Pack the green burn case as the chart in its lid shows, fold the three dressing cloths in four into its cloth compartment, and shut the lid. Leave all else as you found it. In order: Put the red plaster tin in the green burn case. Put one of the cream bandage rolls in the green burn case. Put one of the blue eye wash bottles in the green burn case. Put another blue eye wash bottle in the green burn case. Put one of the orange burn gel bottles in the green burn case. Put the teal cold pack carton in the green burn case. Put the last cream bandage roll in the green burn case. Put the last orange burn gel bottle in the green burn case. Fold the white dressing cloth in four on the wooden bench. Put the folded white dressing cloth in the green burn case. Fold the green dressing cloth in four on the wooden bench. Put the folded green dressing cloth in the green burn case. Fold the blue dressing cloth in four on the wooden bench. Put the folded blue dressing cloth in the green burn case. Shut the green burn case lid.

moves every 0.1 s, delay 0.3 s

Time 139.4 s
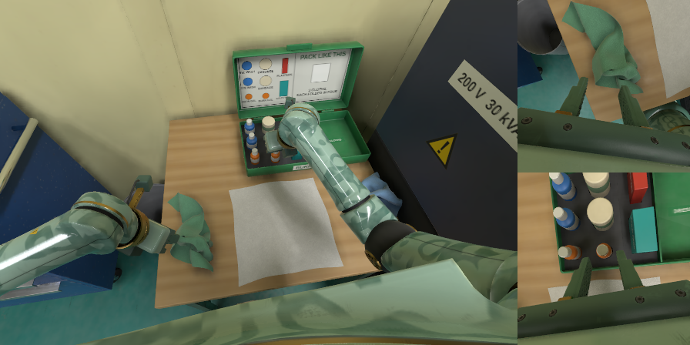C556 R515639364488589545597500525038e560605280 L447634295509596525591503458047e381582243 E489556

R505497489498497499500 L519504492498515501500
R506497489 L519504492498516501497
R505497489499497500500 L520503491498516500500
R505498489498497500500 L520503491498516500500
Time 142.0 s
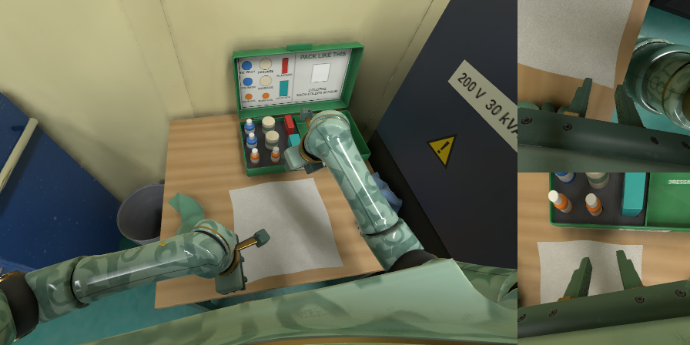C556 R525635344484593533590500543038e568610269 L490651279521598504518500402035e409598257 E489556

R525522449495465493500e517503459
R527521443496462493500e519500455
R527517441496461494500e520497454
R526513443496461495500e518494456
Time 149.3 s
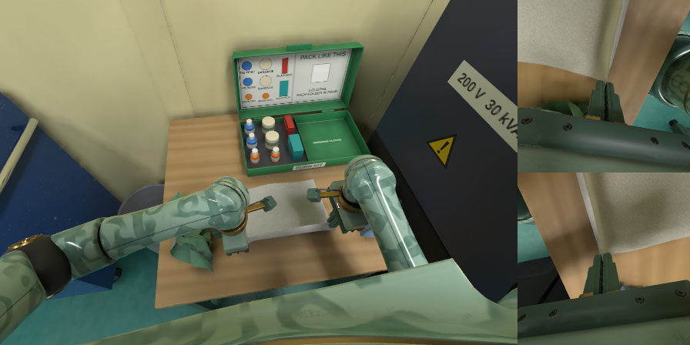C556 R548647309494600499482500598002e573613246 L488646298506600502517500401002e417591270 E489556

R497500521e512494525 L496500521501500499500
R496503521500500502500e505495521 L496503521501499499500
R496506520e497498517 L496507520501500498500
R496509519500500501500 L496509520
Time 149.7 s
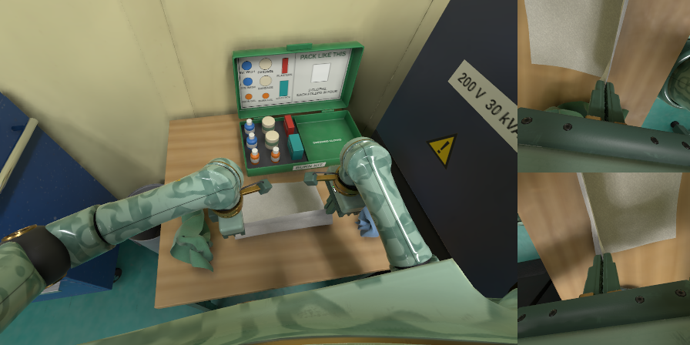C556 R546645318493600498482501598002e577611257 L486644307508600501517500401002e417589273 E489556

R497511518 L496511518
R497512518500500501500 L497512517500499499500
R497514516 L497514516501500498500
R497515515 L497516516
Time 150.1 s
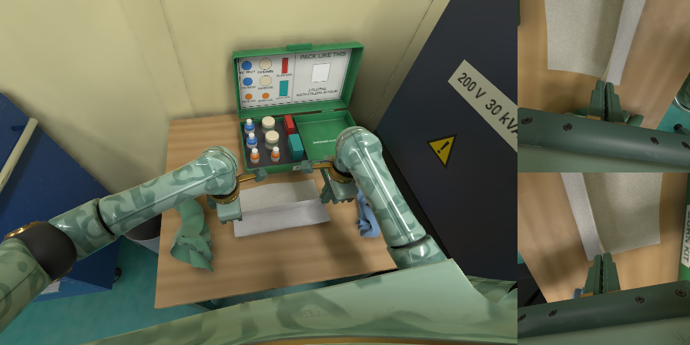C556 R545648326492600498482501598002e576610262 L485646314510599502517500401002e418589273 E489556

R497516514501500501500 L497516515501500499500
R497516514 L497516514
R498515512 L497515511500500499500
R498513510500500501500 L498513509
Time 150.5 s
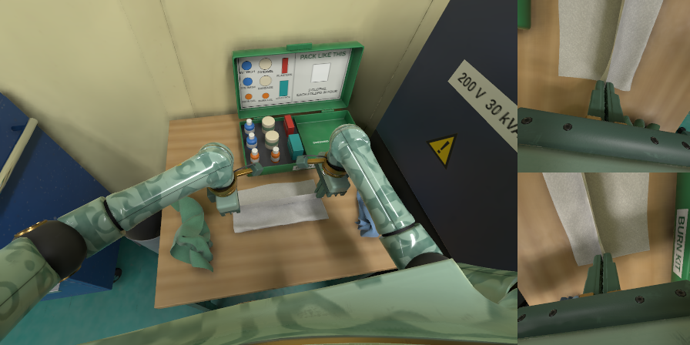C556 R544653333491600497482501598002e574609268 L484652321512599502517500401002e421590274 E489556

R499510506 L498510507
R499506504 L499506505
R500503502 L500502502
hold
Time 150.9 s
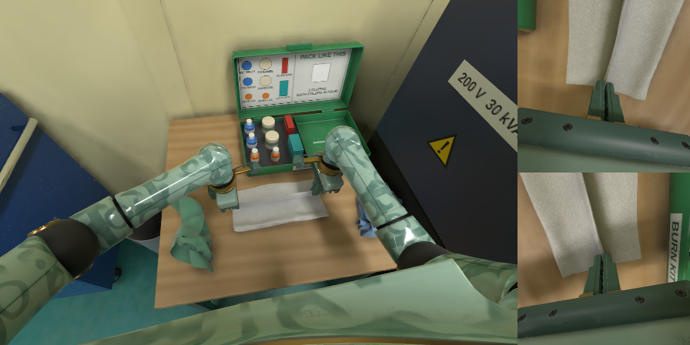C556 R543660338490599497482501598002e573608272 L483659326513599502517500401002e425590275 E489556

hold
hold
hold
hold
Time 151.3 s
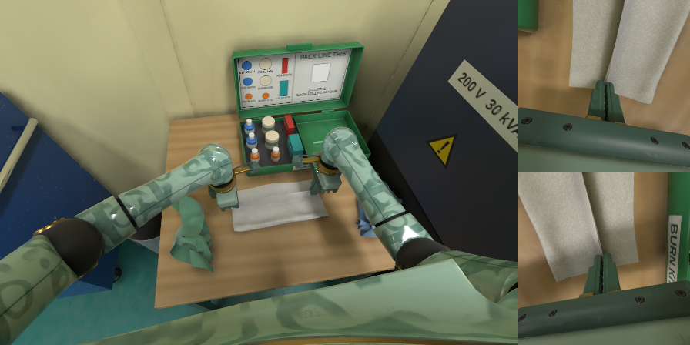C556 R543662339489599498482500598002e572607273 L482660328513599502517500402002e426590275 E489556

L499500499
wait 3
R500499501500500500510 L499500501500500500510
R500499502500500500519 L499500503500500500519
R499500504 L500500505
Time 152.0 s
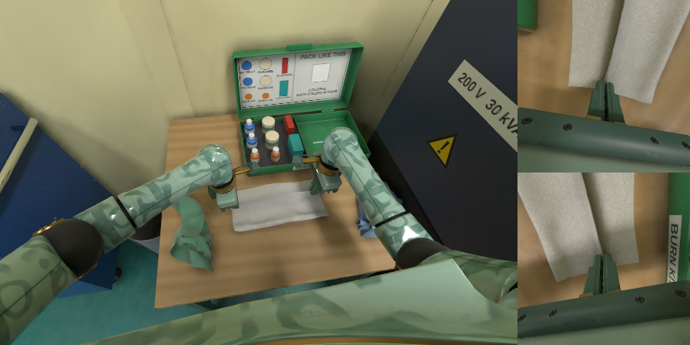C556 R543662339489599498482500598002e572607273 L482660328513599502517500402002e426590275 E489556

R499501505500500500510 L500500505501500500511
R498500506 L499500506
R498500506500500500511 L498500506500500500510
R499500506 L499501506
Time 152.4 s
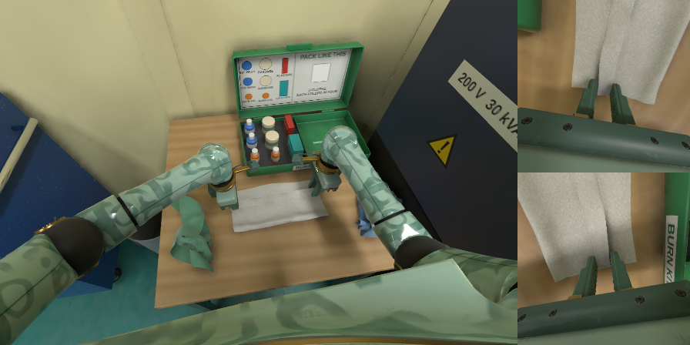C556 R542662340489599497482501598031e572607274 L482661329513599502517500402032e427590275 E489556

R499500506 L499501505
R499500504 L499500504
R499499503 L499500503
hold
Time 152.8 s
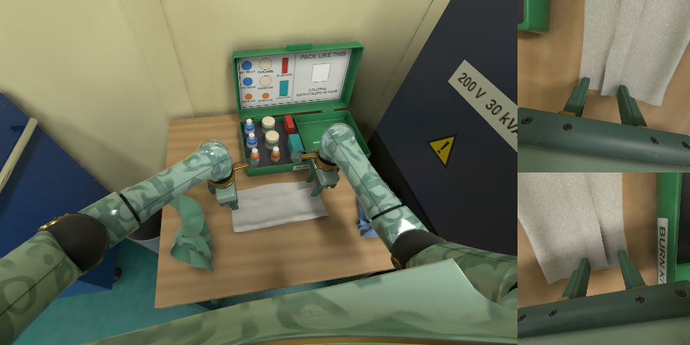C556 R542662343489599497482501598042e571606276 L481661332513599502517500402042e428589276 E489556

hold
R500500500
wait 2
R500500499501500499500 L500500500500500501500
R500501499501500498500 L500501499500500502500
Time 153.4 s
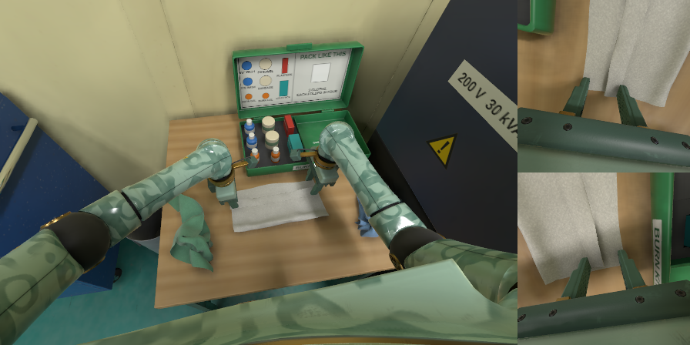C556 R542662344489599497482501598042e570606278 L481661333513599503517500402042e429589277 E489556

R500502499501500497500 L500502499499499503500
R500502499501500497500 L500502499499499504500
R500502499501500496500 L501502500499500504500
R500502500501500496495 L500502500500500504495
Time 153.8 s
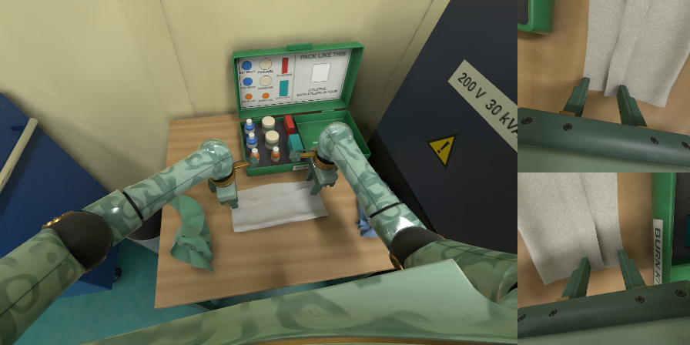C556 R542663344491600498482500598042e570606277 L481662333511599502517500402042e430589277 E489556

R500501502 L500501501
R499501503500500499495 L500500503500500501495
R499500504 L499500505
R499500505500500500497 L499500505500500500497
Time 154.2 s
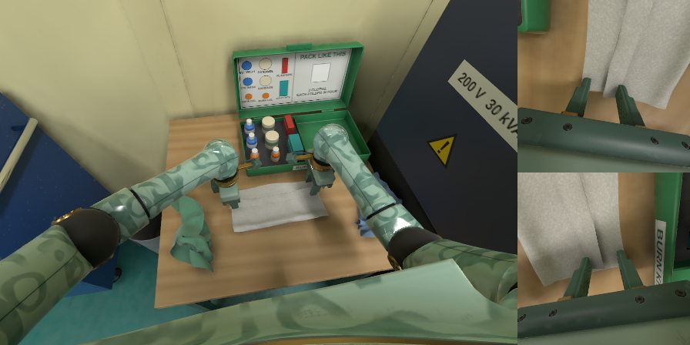C556 R542664344496600500482500598037e569606277 L481663333506600501518500402037e433588278 E489556

R499499506 L499500505
R499499506 L499499505
R499499504 L499499504
R500500503 L500499503
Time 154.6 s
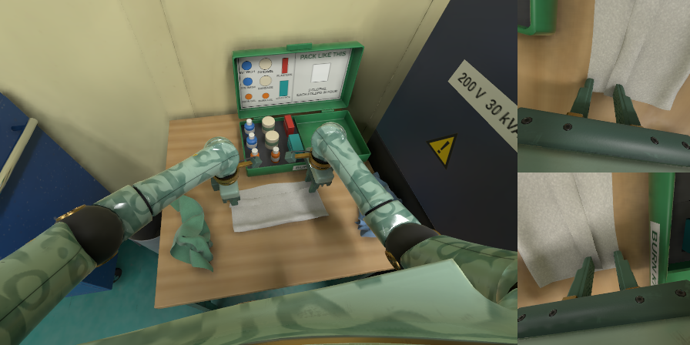C556 R541664346497600499482500598031e569605279 L481663335506600501518500402031e435587279 E489556

L500500502
R500499500
hold
hold
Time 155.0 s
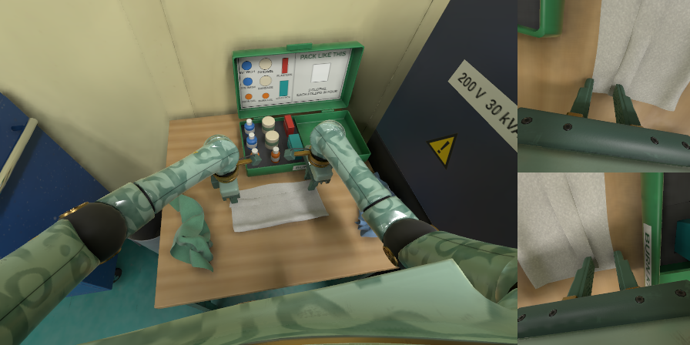C556 R541664348497600499482500598031e568604281 L481663337506600501518500402031e436586280 E489556

R500497500 L500497499
R500494499 L500494499500500501500
R501490498 L500489497
R502487495 L501486495499500501500
R503485489 L502486489499500501500
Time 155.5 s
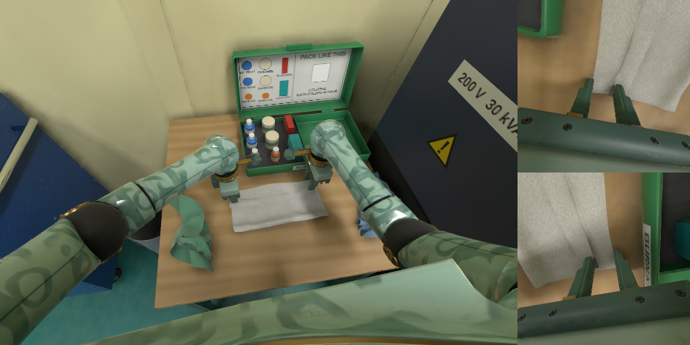C556 R541663348497600499482500598031e568604281 L481663337506600501518500402031e436586280 E489556

R504486481e502507483 L504487482
R507490472 L506490472500500501500
R508493466 L508493465
R510497463 L509498462
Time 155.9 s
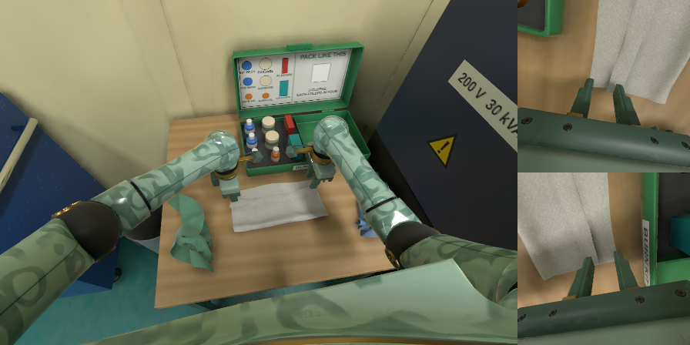C556 R542658346497600500482500598031e569605279 L481658334504600501518500402031e433586280 E489556

R509500464 L509501463
R508503469 L507504469
R506504476 L505504476
R503504485 L502504485
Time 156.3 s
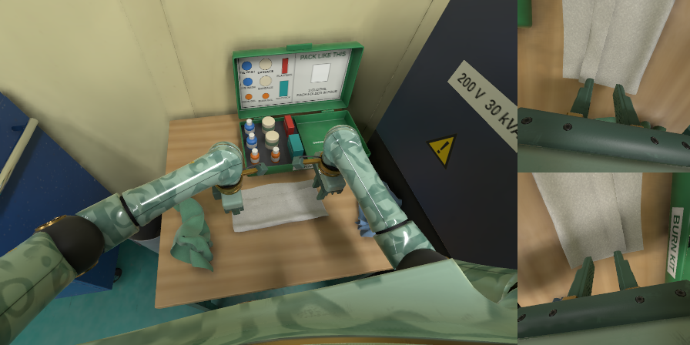C556 R545655333497600500482499598031e573609267 L484655322503600501518501402031e426590275 E489556

R501504492 L501504491
hold
hold
hold
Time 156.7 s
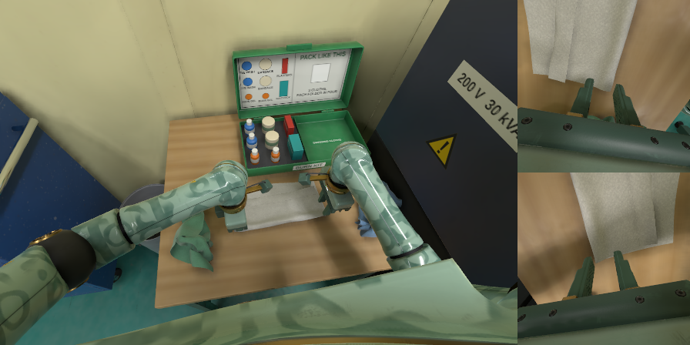C556 R547657323497600500482500598031e577611257 L486657311503600501518500402031e424593271 E489556

R499502499 L500501500
R499504499 L501504500
R499508499 L501508500
R500510500 L501510500
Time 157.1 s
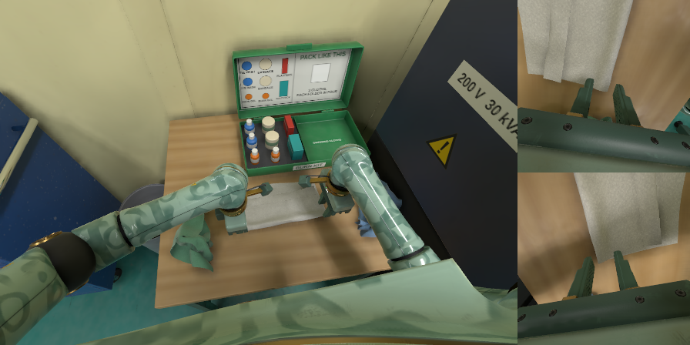C556 R547657322497600499482500598031e577611257 L486657310503600501518500402031e424594271 E489556

R499512499 L501510500
R499511499 L501510500
R499509499 L500508500
R500506500 L500506499
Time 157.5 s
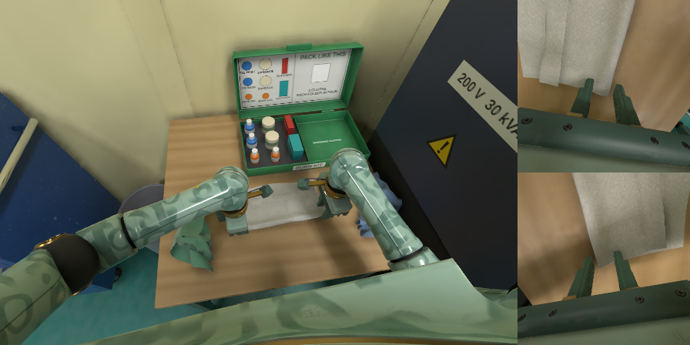C556 R547661322497600499482500598031e577611257 L486661310503600500518500402031e425594270 E489556

R500504500 L500504499
R500503500e497501498 L500504500
hold
R500502499 L500502500500500500503
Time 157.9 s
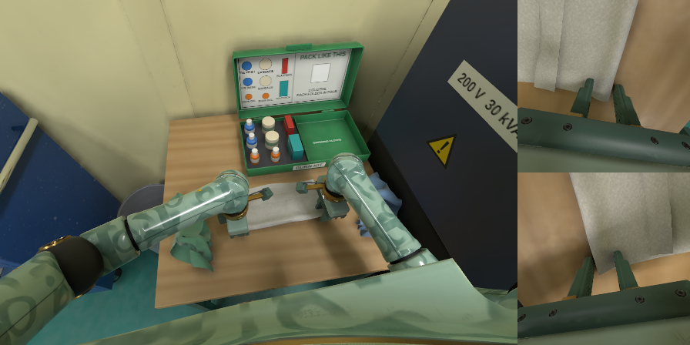C556 R547664322497600499482500598031e577611257 L487664310503600501518500402031e426595269 E489556

hold
hold
L499502499499500500500
hold
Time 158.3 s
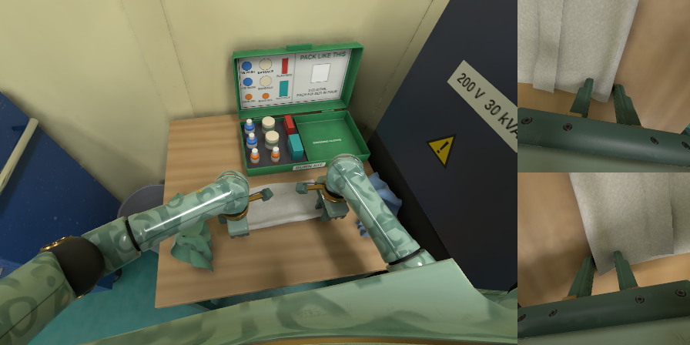C556 R547665322497600500482500598031e577611256 L487664311503600501518500402033e427595270 E489556

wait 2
R500502501499501500497 L499502501500500500494
R500502502499501500492 L499502502500500500490
R499502502 L499501502
R499502502500500500496 L499501502499500500496
L499502503
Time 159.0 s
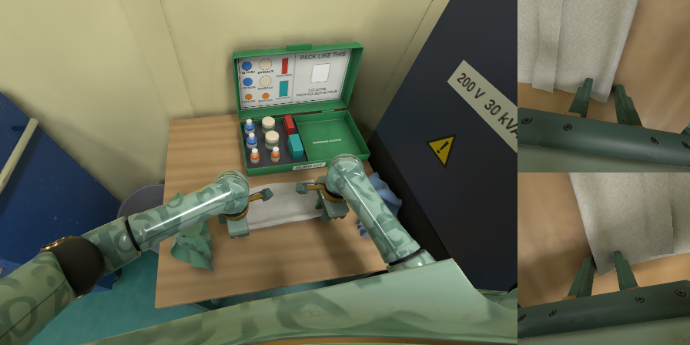C556 R547665323497600500482499598028e577611257 L487664311503600501518500402029e426595270 E489556

R500502502499500500496 L499502503499499500495
R499502503
R499502503499500501495 L499502502500500500496
R500502502 L499502503
